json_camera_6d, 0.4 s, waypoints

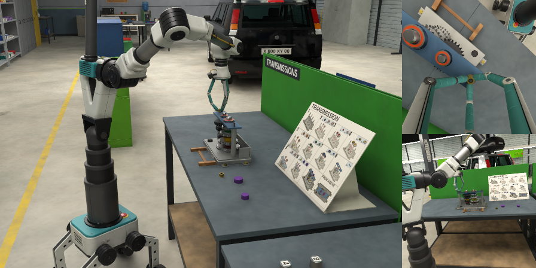R 93 -117 1890, 1 95 32, -35 -30 89, 11, tips 0 -9 198, 14 9 199, -9 7 199. Base. Camera 665, 0 -95 -32
{"arm": {"position": [0.093, -0.117, 1.890], "rotation": [-0.936, 0.119, -0.331, -0.352, -0.300, 0.887], "gripper": 0.011, "thumb": [0.000, -0.009, 0.198], "index": [0.014, 0.009, 0.199], "middle": [-0.009, 0.007, 0.199]}, "base": [0.000, 0.000, 0.000]}

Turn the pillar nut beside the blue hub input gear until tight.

{"arm": {"position": [0.091, -0.117, 1.888], "rotation": [-0.957, -0.090, 0.275, 0.289, -0.306, 0.907], "gripper": 0.000, "thumb": [0.000, -0.010, 0.198], "index": [0.014, 0.009, 0.199], "middle": [-0.009, 0.007, 0.199]}, "base": [0.000, 0.000, 0.000]}
